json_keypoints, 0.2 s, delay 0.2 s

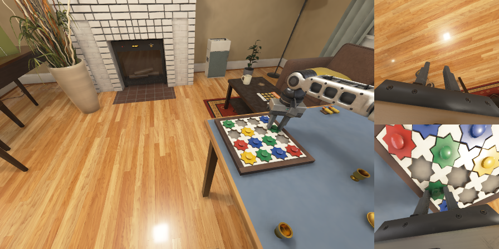R 492 -464 35, 0 0 -100, 36 93 0, 34. L 407 607 100, 0 0 -100, 84 -55 0, 34. Base. Camera 122 -15 450, 73 -13 -67, -18 -98 0
{"right": {"points": [491.3, -463.8, 154.9, 482.1, -489.2, 34.9, 501.5, -438.6, 35.0]}, "left": {"points": [406.5, 607.7, 220.1, 429.2, 592.6, 100.2, 383.9, 622.2, 100.1]}, "base": [0.0, 0.0, 0.000]}

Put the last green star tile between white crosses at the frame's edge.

{"right": {"points": [489.2, -466.3, 178.8, 480.0, -491.8, 58.8, 499.4, -441.1, 58.8]}, "left": {"points": [406.4, 607.8, 220.3, 429.3, 592.6, 100.4, 384.0, 622.2, 100.2]}, "base": [-0.2, 0.0, 0.000]}
